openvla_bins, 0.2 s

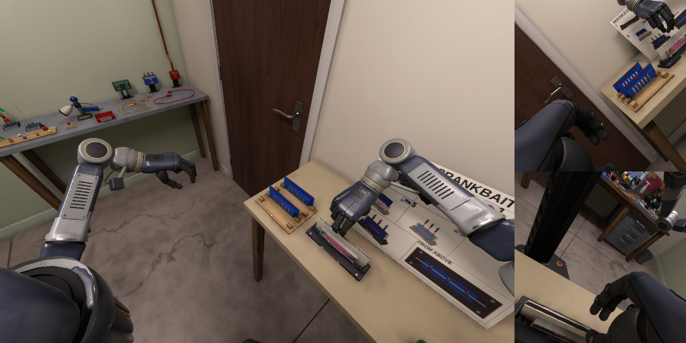R 251 161 558, -4 75 66, -85 33 -42, 18, tips 15 30 125, 24 63 125, 7 63 125, -10 40 66, -22 39 60. L -233 34 631, 31 60 74, -85 52 -7, 30, tips 15 -24 124, 24 -69 125, 6 -70 125, -10 -40 66, -21 -39 60. Base. Camera 614, 0 -74 -68

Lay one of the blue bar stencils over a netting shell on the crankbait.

119 121 134 127 162 158 48 128 128 128 128 128 128 128 128 128 128 128 128 128 128 128 128 128 128 128 128 128 80 128 128 128 128 128 128 128 128 128 128 128 128 128 128 128 128 128 128
